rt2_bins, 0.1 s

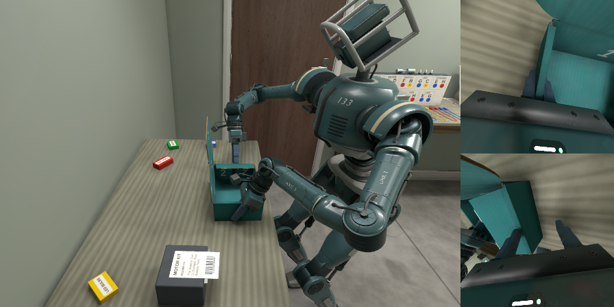R 402 -155 72, 9 48 -87, -19 -85 -49, 72. L 476 105 22, 48 -9 -87, -22 -98 -2, 10. Base. Camera 683 750 635, -24 -84 -49, -97 26 2

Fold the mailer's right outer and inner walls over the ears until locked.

0 129 134 129 128 128 128 109 128 128 128 128 128 128 236 128 128 128
